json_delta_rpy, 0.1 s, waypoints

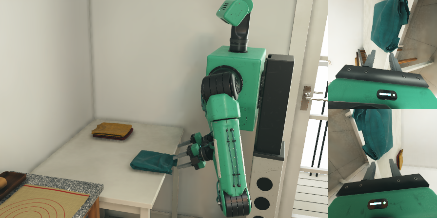R 297 -103 839, 89 11 -44, 43 5 90, 41. L 277 38 842, 89 10 -44, -43 -5 -90, 41. Base. Camera -110 1391 1586, 31 -90 -32, -94 -33 3

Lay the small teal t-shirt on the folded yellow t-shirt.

{"right": {"position": {"x": -4.4, "y": 0.6, "z": -6.0}, "rotation": {"roll": 0.0, "pitch": -0.7, "yaw": 0.0}, "grip": 0.50}, "left": {"position": {"x": -1.9, "y": -0.7, "z": -8.0}, "rotation": {"roll": 0.2, "pitch": -0.2, "yaw": 0.0}, "grip": 0.50}, "base": {"forward": 0.0, "left": 0.1, "turn_left": 0.0}}
